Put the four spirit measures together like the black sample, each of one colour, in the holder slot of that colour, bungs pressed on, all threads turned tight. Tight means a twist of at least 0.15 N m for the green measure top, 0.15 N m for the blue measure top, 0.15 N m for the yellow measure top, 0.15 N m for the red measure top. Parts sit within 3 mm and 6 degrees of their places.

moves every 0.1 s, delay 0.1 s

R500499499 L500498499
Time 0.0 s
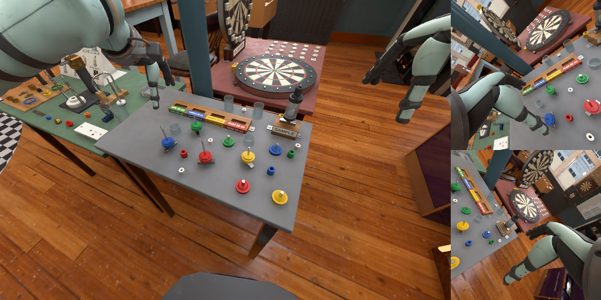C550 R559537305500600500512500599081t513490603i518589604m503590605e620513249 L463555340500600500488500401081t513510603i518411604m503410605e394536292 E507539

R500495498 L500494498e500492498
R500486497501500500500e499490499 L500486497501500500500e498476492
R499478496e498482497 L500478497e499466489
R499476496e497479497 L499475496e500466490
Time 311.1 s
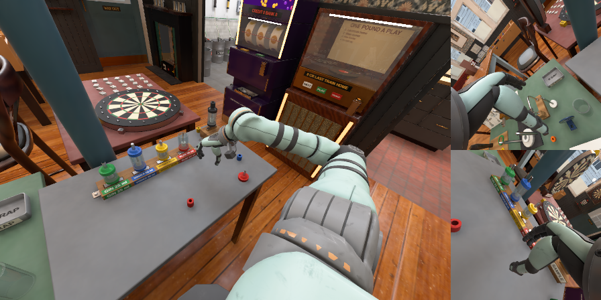C541 R500606353500600500409500542050t513508604i518570606m503570605e590573328 L380559258500600500579500439081t513510603i518411604m503410605e391531170 E448537

R534507500499482499500e517514476
R534507500500482499500
R534507500500482499500
R533507499499482499500
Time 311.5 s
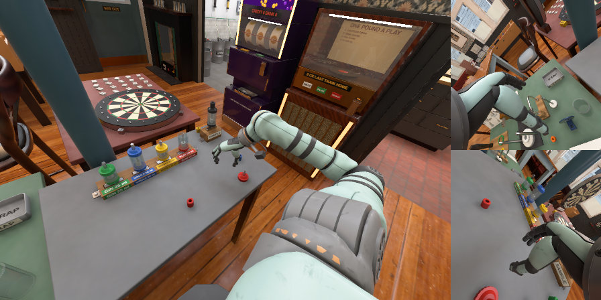C541 R515609354500600501401500516050t513508604i518570606m503570605e598579316 L380559258500600500579500439081t513510603i518411604m503410605e391531170 E448537

R532507499499483499500
R528507499499485499500
R524507499499487499500
R518506499499490500500
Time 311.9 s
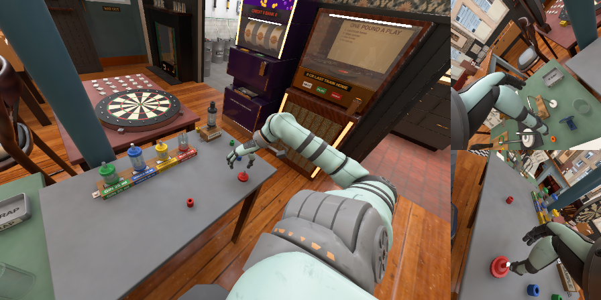C541 R528612354500600500400500492050t513508604i518570606m503570605e602581310 L380559258500600500579500439081t513510603i518411604m503410605e391531170 E448537

R512505499500493500500
R506503499500496499500
hold
hold
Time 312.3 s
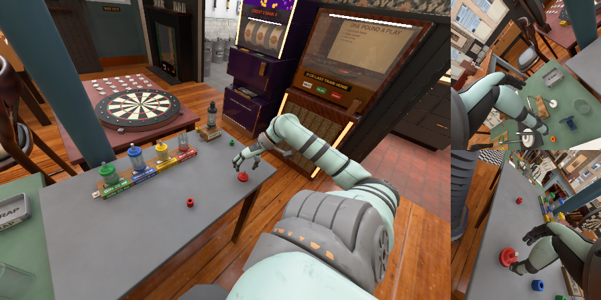C541 R532615355500600500402500482050t513508604i518570606m503570605e603581308 L380559258500600500579500439081t513510603i518411604m503410605e391531170 E448537

hold
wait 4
R500505498
R500513498
R500518499
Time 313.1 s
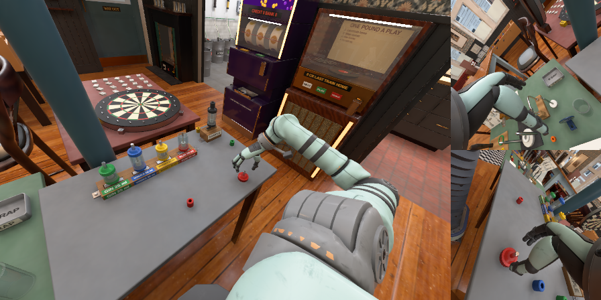C541 R532616354500600500402500483050t513508604i518570606m503570605e603582308 L380559258500600500579500439081t513510603i518411604m503410605e391531170 E448537

R500520499
R500517499e495515495
R500512499
R500505498
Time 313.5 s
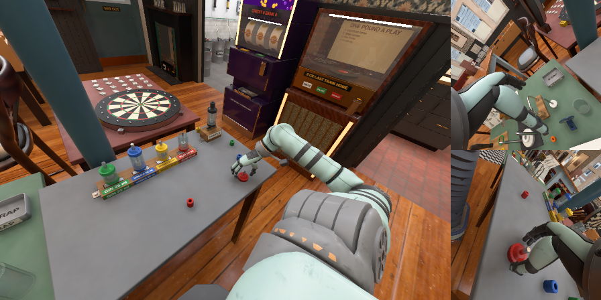C541 R532625354500600500402500483050t513508604i518570606m503570605e601588306 L380559258500600500579500439081t513510603i518411604m503410605e391531170 E448537

hold
hold
hold
Rt500505500i500495500m500495500
R500499500
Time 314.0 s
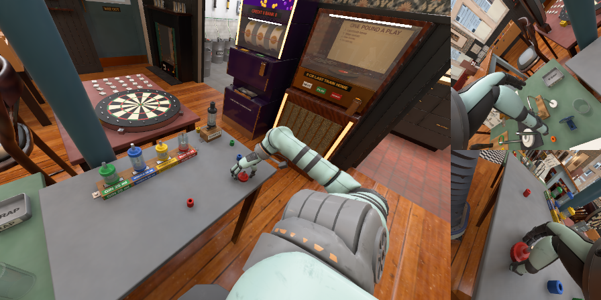C541 R532626354500600500402500483050t513508604i518570606m503570605e601589306 L380559258500600500579500439081t513510603i518411604m503410605e391531170 E448537

Rt500505500
Rt500504500i500495500m500495500
Rt500504500i500495500m500495500
Rt500504500i500494500
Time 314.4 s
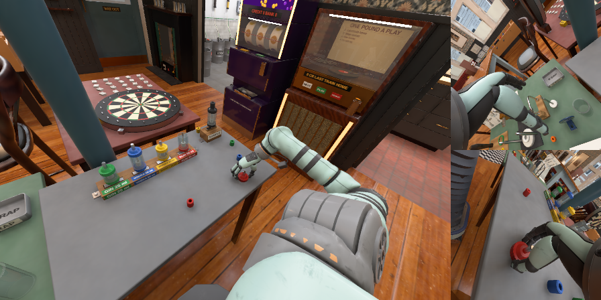C541 R532627355500600500402500483040t513513604i518565606m503565605e600589306 L380559258500600500579500439081t513510603i518411604m503410605e391531170 E448537

Rt500499500i500499500m500501500
Rt500506499i500496499m500499500
Rt501513498i500493498m500497499
Rt501518497i500489498m500495499
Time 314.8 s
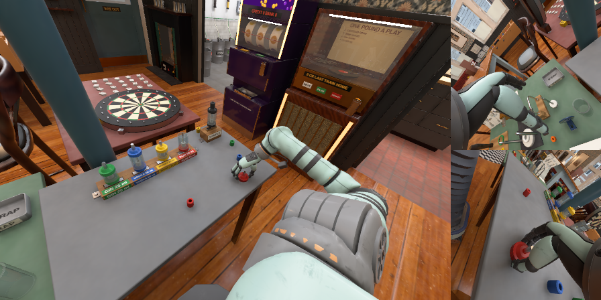C541 R532627355500600500402500483037t513513604i518562606m503563605e600589306 L380559258500600500579500439081t513510603i518411604m503410605e391531170 E448537

hold
Rt501517497i499488498m500494499
hold
R501499499
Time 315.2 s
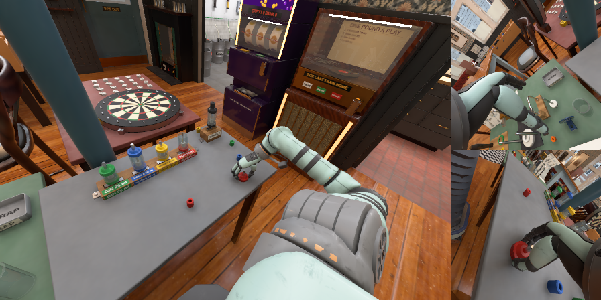C541 R532627355500600500402500483034t513516604i518562606m503563605e600589306 L380559258500600500579500439081t513510603i518411604m503410605e391531170 E448537

R500496499
R499491499
R493485502500499500500
R484482506501497500500
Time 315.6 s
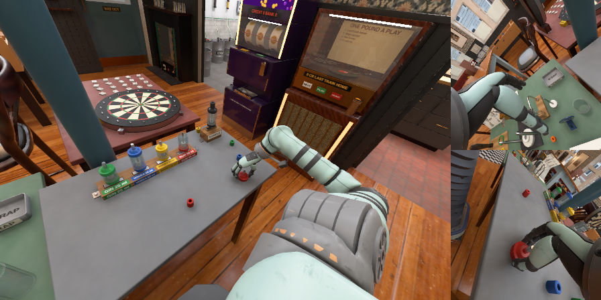C541 R532625354500600500402500483034t512515605i517562606m503562605e601588306 L380559258500600500579500439081t513510603i518411604m503410605e391531170 E448537

R475479510501495500500
R466475514500493501500
R461473516500492501500
R459473517500492500500e468484541
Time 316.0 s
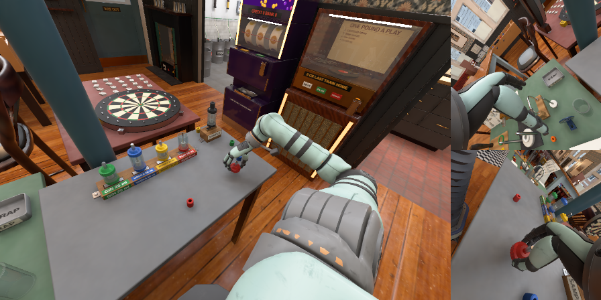C541 R521617359500600500403500475034t512515605i517562606m503562605e595582319 L380559258500600500579500439081t513510603i518411604m503410605e391531170 E448537

R458474517500492500500
R457474517501492501500
R457474518501491501500
R457475518501491501500
